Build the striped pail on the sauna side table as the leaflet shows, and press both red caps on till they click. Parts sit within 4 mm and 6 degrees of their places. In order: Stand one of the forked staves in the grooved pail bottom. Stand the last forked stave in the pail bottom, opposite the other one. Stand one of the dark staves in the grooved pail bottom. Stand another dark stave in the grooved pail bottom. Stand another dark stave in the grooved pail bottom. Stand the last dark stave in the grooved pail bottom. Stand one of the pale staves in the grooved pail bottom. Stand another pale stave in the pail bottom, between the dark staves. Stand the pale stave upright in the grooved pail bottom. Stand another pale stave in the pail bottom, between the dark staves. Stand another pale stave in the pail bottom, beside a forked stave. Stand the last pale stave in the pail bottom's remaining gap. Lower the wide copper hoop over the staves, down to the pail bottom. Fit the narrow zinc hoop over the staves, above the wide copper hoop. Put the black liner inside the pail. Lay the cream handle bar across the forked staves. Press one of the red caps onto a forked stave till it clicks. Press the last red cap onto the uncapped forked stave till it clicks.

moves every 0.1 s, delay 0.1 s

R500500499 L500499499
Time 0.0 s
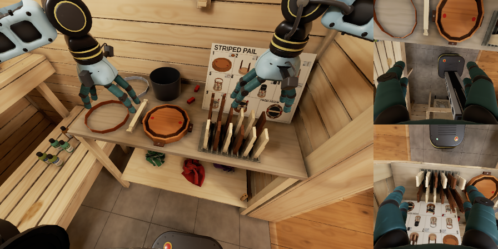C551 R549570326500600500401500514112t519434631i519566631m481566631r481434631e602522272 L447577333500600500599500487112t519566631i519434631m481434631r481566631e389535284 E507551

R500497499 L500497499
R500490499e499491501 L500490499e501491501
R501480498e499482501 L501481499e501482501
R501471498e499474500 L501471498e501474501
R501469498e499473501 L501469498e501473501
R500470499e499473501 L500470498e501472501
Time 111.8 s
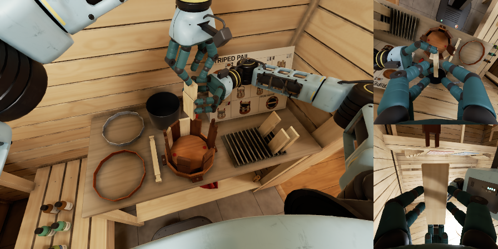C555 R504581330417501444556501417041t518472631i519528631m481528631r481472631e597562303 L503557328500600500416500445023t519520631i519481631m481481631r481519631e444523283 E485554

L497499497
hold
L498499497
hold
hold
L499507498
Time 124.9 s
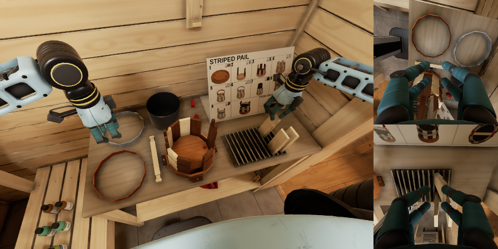C555 R588619348500600500597500525021t518481631i519518631m481518631r481481631e618550279 L444596313500600500459500591022t519519631i519481631m481482631r481519631e387546262 E485554

R513508502
R512512502
R506515501
R498514498
R492509497
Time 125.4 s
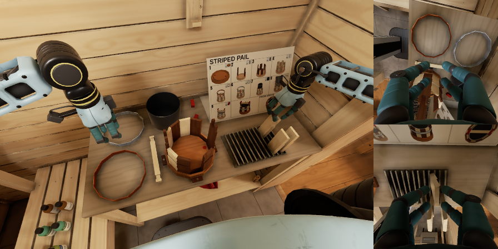C555 R591624349500600499597500525021t518481631i519518631m481518631r481481631e617551279 L444596313500600500459500591022t519519631i519481631m481482631r481519631e387546262 E485554

R489504495
R488501495
R489499496
hold
R496499498
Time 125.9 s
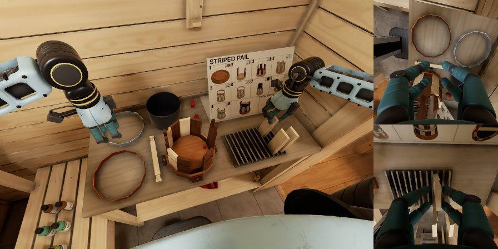C555 R587625348500600500597500525021t518481631i519518631m481518631r481481631e617551280 L444596313500600500459500591022t519519631i519481631m481482631r481519631e387546262 E485554

hold
hold
hold
Rt500506500i500495500m500495500r500505500
hold
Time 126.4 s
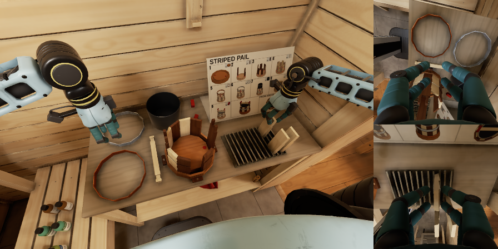C555 R587625348500600500597500525021t518481631i519518631m481518631r481481631e617551280 L444596313500600500459500591022t519519631i519481631m481482631r481519631e387546262 E485554

Rt500506500i500495500m500495500r500506500
Rt500505500i500495500m500495500r500506500
Rt500502499i500498499m500498499r500502499
Rt500506498i500491497m500491497r500508497
Rt500511494i500483492m500483492r500516492
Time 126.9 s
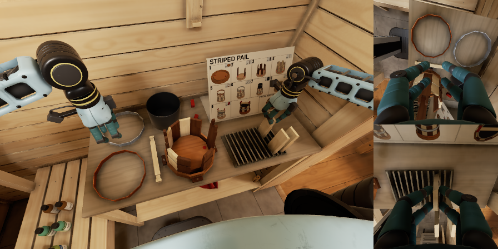C555 R587625348500600500597500525008t518488631i519513631m481513631r481488631e617551280 L444596313500600500459500591022t519519631i519481631m481482631r481519631e387546262 E485554

Rt500515492i500477488m500478488r500522488
R499497499t500515493
R499492499i500478488m500479489r500521489
R498483499
R494468495500503500500
